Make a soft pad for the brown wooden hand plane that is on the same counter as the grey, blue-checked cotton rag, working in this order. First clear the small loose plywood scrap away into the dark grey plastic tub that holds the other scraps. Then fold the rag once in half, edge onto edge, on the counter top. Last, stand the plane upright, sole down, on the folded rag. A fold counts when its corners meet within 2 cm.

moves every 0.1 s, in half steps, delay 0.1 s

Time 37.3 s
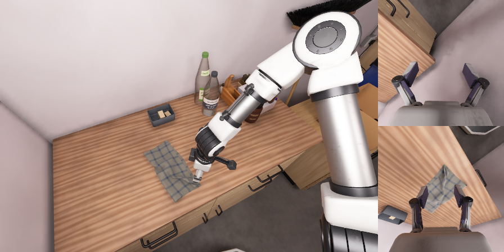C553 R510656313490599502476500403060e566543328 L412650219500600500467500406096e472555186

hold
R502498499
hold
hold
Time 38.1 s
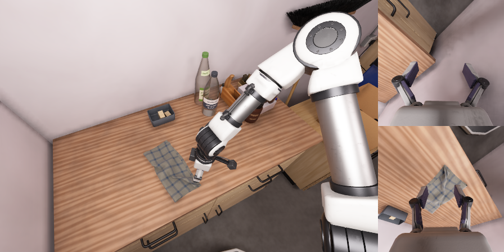C553 R510656313490599502476500403060e566544328 L412650219500600500467500406096e472555186

R513490536502508496509
R523484567501514492500
R530480587500518487515
R536476601500520484500
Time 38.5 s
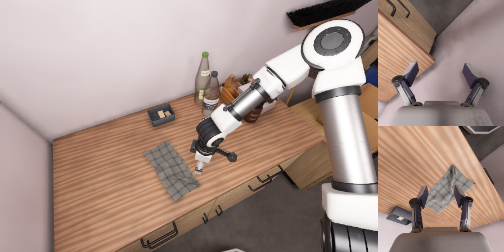C553 R513654322494600503470501405060e574548332 L412650219500600500467500406096e472555186

R541472604497520484520
R544470604495518485500
R546470603494518487506
R549470603494520487500
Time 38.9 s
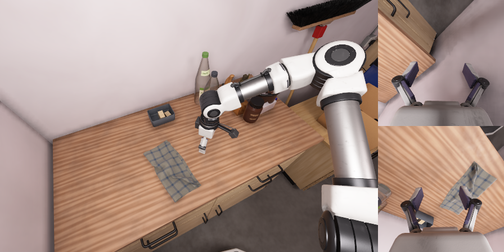C553 R519650340502600500459501409080e589562338 L412650219500600500467500406096e472555186

R550470602494520487506
R554472601494520490500
R556472599496518493503
R560472598496518495500
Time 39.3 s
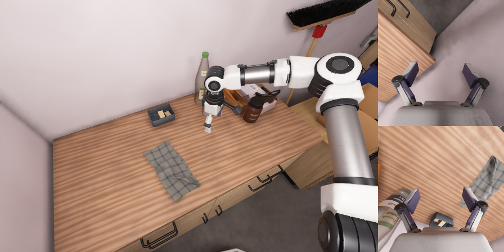C553 R528645364509599493446499416095e596571341 L412650219500600500467500406096e472555186

R565472597497518497500
R568476595498520501500
R569482593501520502500
R571488592504520505500
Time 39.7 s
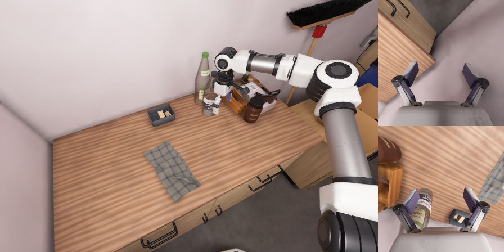C553 R538641381508599489438496422096e598576341 L412650219500600500467500406096e472555186

R572494591507522505500
R571504589509524508500
R572512591512524508500
R569522591518524509500
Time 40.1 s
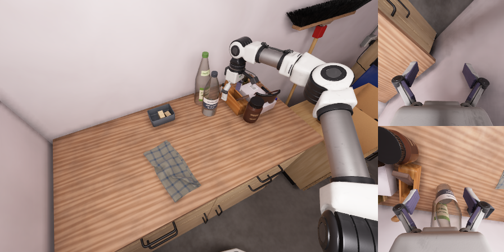C553 R551640400501599489427494432096e598579342 L412650219500600500467500406096e472555186

R567530590522526507500
R560536586526526506500
R553536578528526505500
R541528560524520503500
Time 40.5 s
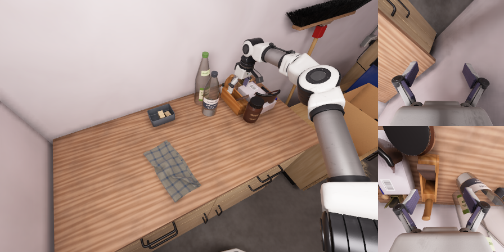C553 R564647420494600503416496446096e594581343 L412650219500600500467500406096e472555186

R531518542518514503500
R515506521511508501500
hold
hold
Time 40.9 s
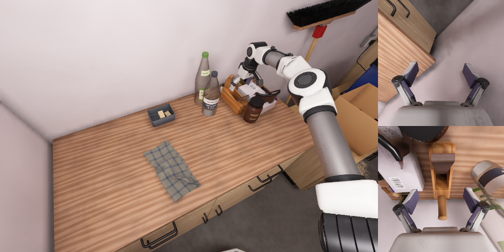C553 R569651428493599513411499454096e590584344 L412650219500600500467500406096e472555186

hold
hold
hold
R502514490503502500496
R501532489501504502490
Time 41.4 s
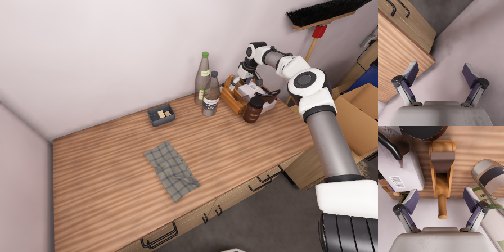C553 R569651428493599514411500454096e590584344 L412650219500600500467500406096e472555186

R501552489500504500500
R499558490500504500495
R499556490500504500500
R501546492501502502497
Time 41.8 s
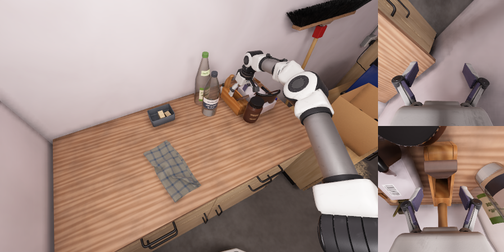C553 R568662428493599514410500457081e588587345 L412650219500600500467500406096e472555186

R502536493
R501528492
R501514492
R501502492500502500500
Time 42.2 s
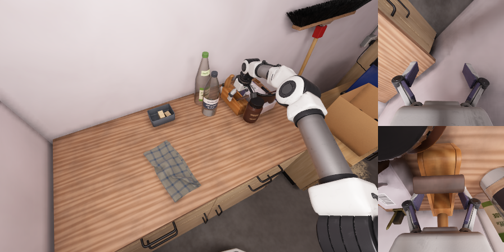C553 R568670428493599514410500457078e585591345 L412650219500600500467500406096e472555186

R502496493
R502494493500500500462
R503496492
hold
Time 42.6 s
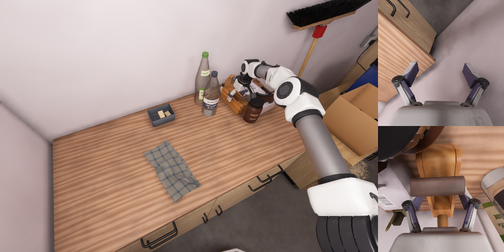C553 R568670428493599514409500458078e584591345 L412650219500600500467500406096e472555186

hold
hold
hold
hold
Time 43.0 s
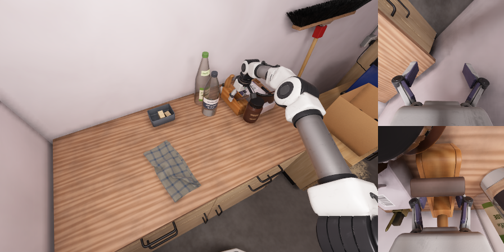C553 R568670428493599514410500457060e584591345 L412650219500600500467500406096e472555186

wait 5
R502492493
R502480493
R502464493
R499438493
R499422493
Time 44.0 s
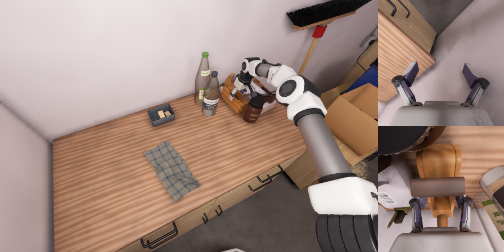C553 R568668428494599513410500457060e585590345 L412650219500600500467500406096e472555186

R499410496
R499416498
R496432501
R497454500
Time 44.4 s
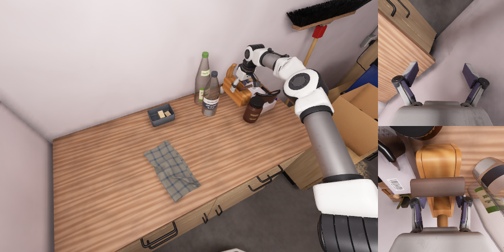C553 R568653429493599513410500457060e587585345 L412650219500600500467500406096e472555186

R497474497
R500484494
hold
hold
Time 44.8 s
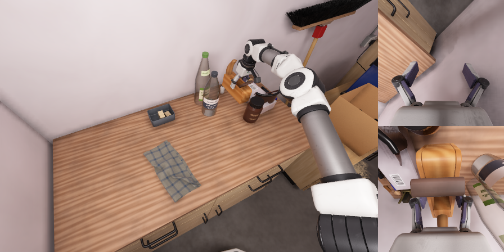C553 R567649430493599513410500457060e585584345 L412650219500600500467500406096e472555186

hold
R502492490
R501490489
R498474486502502499500
R493450482500506500500
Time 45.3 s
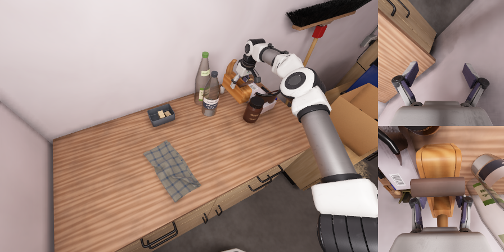C553 R567649430493599514410500457060e585584345 L412650219500600500467500406096e472555186

R486420478499510498500
R481400472497512497500
R480386464495512494500
R481380459495514494500
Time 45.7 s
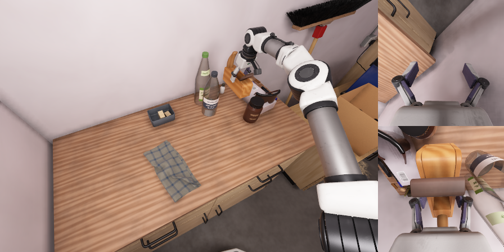C553 R564634427497599512407501464060e586577343 L412650219500600500467500406096e472555186

R479380454496514493500
R477382449498512491500
R471388441498510491500
R464396433499510493500
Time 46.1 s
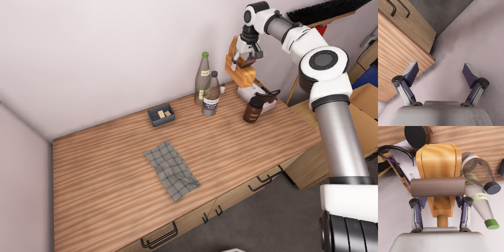C553 R560613420503599510404506472060e586566340 L412650219500600500467500406096e472555186

R453406427499508493500
R444418422499504493500
R431436417
R423454413499498496500
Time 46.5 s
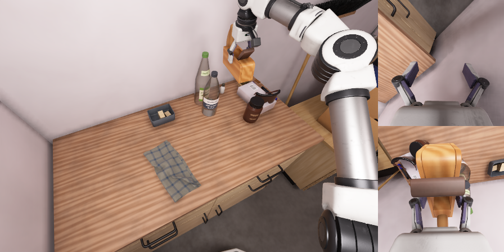C553 R552598409508599509403510476060e587555335 L412650219500600500467500406096e472555186

R418474413500496497500
R413490414500494500500
R413508414501492502500
R415520415501490504500
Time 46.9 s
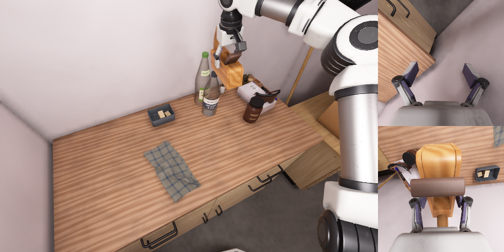C553 R534593391510599510404513474060e586546330 L412650219500600500467500406096e472555186

R417532415502488506500
R421542417502488506500
R428552419502488506500
R432558421500488506500
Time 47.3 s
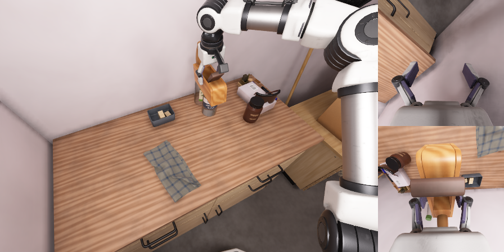C553 R518601376507599514406511467060e583540327 L412650219500600500467500406096e472555186

R435564421501488507500
R439568423501488507500
R444572422501488507500
R447574422500488506500
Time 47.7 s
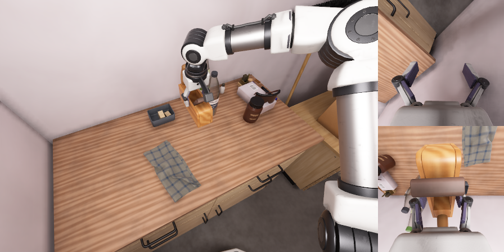C553 R505614361502599515409508460060e576537324 L412650219500600500467500406096e472555186

R449578422500488506500
R452580425500488506500
R453580427500488506500
R453580427500488506500
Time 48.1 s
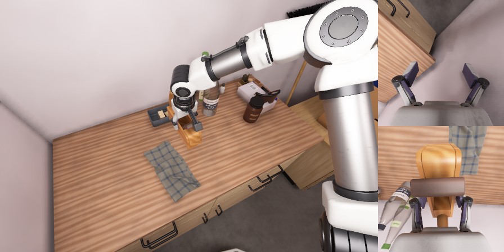C553 R497628349499599515412506454060e564535321 L412650219500600500467500406096e472555186

R455582425500488506500
R458582426500488506500
R462582427498490507500
R466580432497490505500
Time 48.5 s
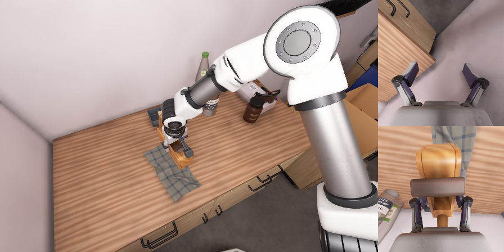C553 R486647334494599515416503446060e546536315 L412650219500600500467500406096e472555186

R476574450497492505500
R487566469
R498554486
R502544493
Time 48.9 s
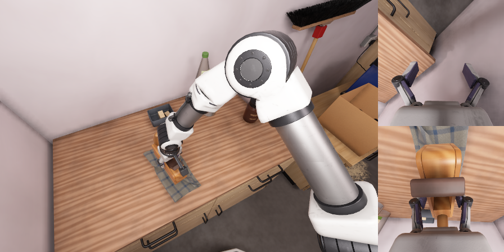C553 R481662326491599513418500442060e531542310 L412650219500600500467500406096e473555186

R502530496
R503520495
R503508495
hold
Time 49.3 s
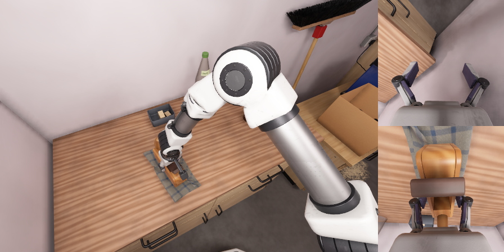C553 R481669326491599513418500443060e527547311 L412650219500600500467500406096e473555186

R503494497
hold
hold
R503498497500498500528
